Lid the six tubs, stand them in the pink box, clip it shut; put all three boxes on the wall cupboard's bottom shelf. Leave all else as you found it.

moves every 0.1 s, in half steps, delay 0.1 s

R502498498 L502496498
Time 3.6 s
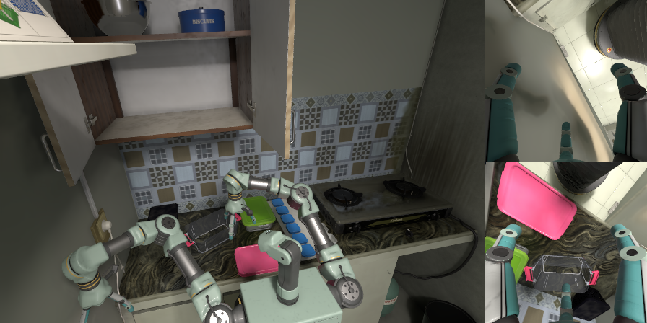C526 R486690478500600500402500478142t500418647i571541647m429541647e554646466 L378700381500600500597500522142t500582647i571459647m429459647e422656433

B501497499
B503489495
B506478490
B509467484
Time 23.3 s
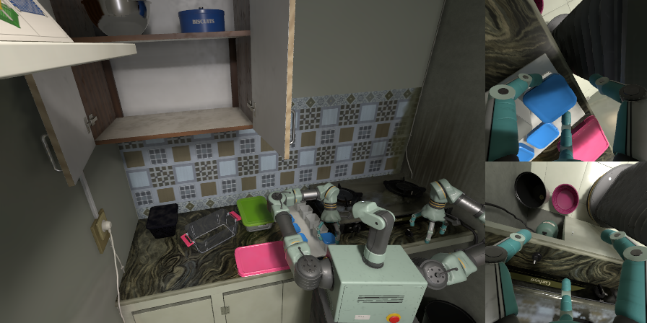C526 R710713483500600500400500504118t500433647i558534646m442534646e750679431 L604731495502592461523462410083t500549646i543475646m457475647e534680504

L495508493i503495500m497495500
Lt500504500i504496500m496496500
Li504498500m496498500
Li504500500m496500500
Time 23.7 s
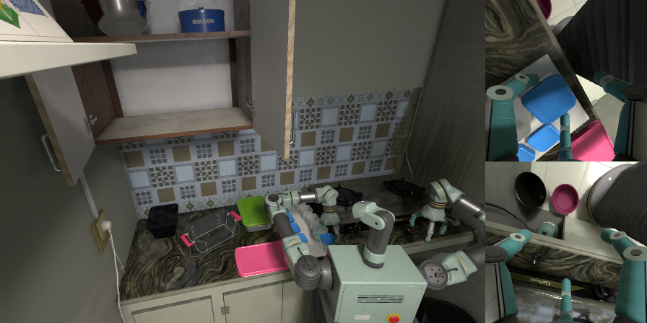C526 R710713483500600500400500504118t500433647i558534646m442534646e750679430 L604733494506594467521467408096t500557646i546471647m454471647e531682504

hold
hold
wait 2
L498458500500498500500
L500424500501490504500
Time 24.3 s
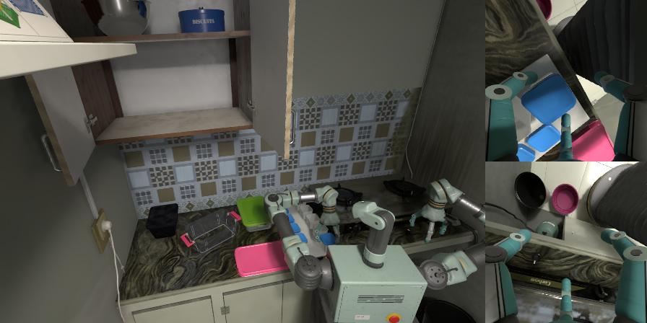C526 R710713483500600500400500504118t500433647i558534646m442534646e750679430 L604733494506594467521466408099t500557646i549471647m451471647e530682504

L504418499499454516500
L509440498498414532500
L511470498495380546500
L512488500496364552500
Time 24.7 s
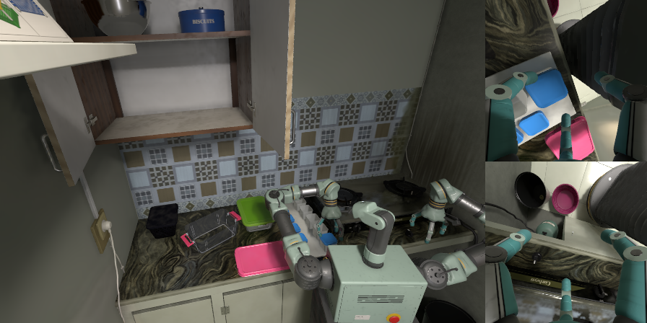C526 R710713482500600500400500504118t500433647i558534646m442534646e750679430 L604722494506595468546469417099t500557646i549471647m451471647e532675502

L514496501496356554500
L516498501496354554500
L514500501497354555500
L514500501497354555500
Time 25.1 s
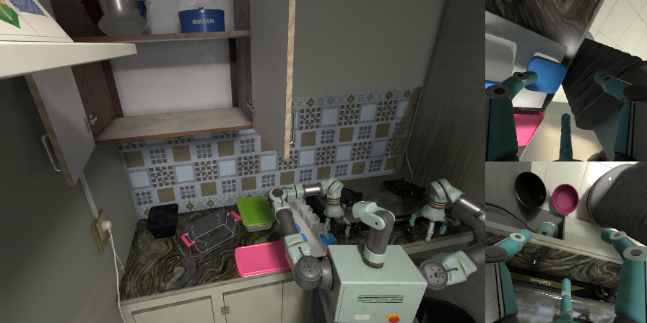C526 R710713483500600500400500504118t500433647i558534646m442534646e750679431 L607722495502595468596488473099t500557646i549471647m451471647e536673503

L514500501499352555500
L514500501502352553500
L514500501504354554500e529506506
L514500501504354554500
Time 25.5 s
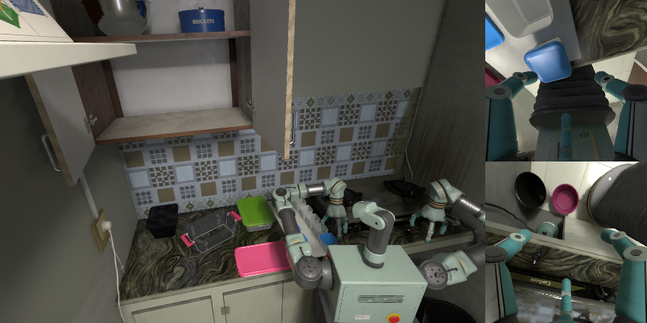C526 R710713483500600500400500504118t500433647i558534646m442534646e750679431 L609722495500595468587516547099t500557646i549471647m451471647e540673503

L514500501504354554500
L516500501504352554500
L516498501506352554500
L514498501508352554500
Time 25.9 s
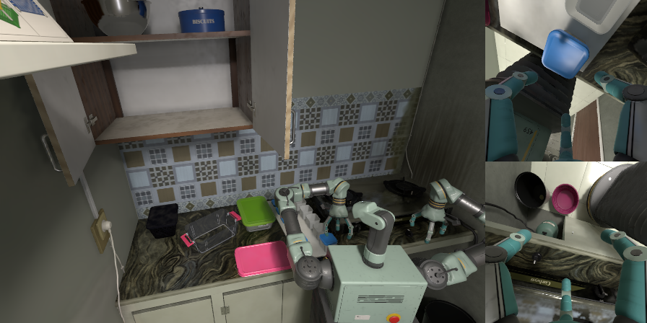C526 R710713483500600500400500504118t500433647i558534646m442534646e750679431 L612722496497595468523531592099t500557646i549471647m451471647e544674504

L514500501510354553500
L514500501510354553500
L514500501510354553500
L514504501510358551500e529514506
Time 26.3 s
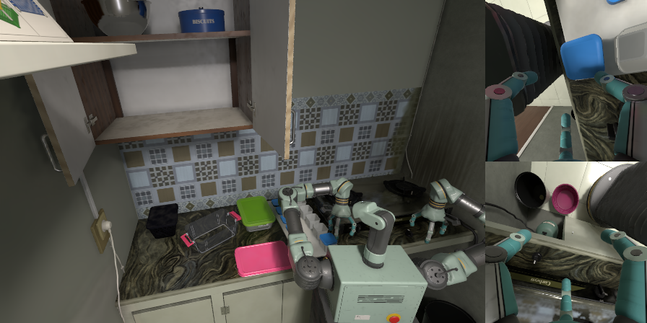C526 R710713483500600500400500504118t500433647i558534646m442534646e750679431 L614723496494595469446523581099t500557646i549471647m451471647e548674504

L512528502510380545500
L508554500506408534500
L504566499504444519500
L500562498
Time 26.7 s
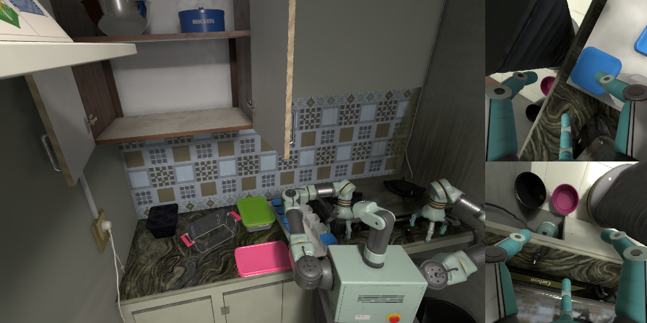C526 R711713483500600500400500504118t500433647i558534646m442534646e750679431 L616727497491595469406503534099t500557646i549471647m451471647e551677506

L498552498
L496542497
L498536498
L496530497
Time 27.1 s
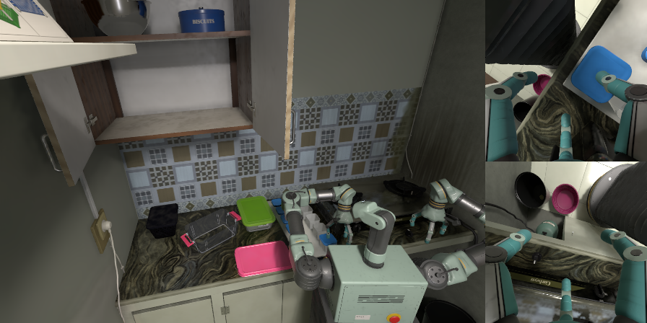C526 R711713482500600500400500504118t500433647i558534646m442534646e750679431 L616733497490595470403498526100t500559645i549471647m451471647e552682507

L496518499497500493500t500498502
L494502501t500496503
L494486499t500494503
L494472497t500493502
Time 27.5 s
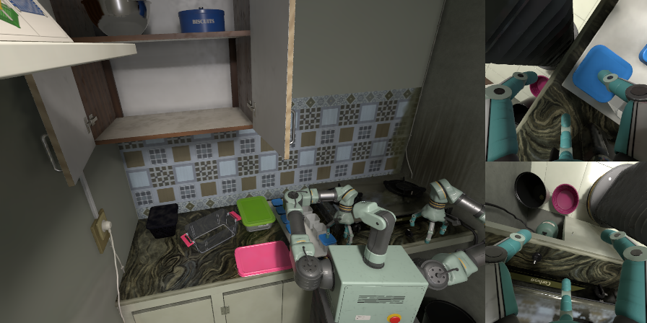C526 R711713483500600500400500504118t500433647i558534646m442534646e750679431 L616733497487595470403495525101t500561646i549471647m450471647e554681506

L496472497t500494501
hold
Lt500501499
hold
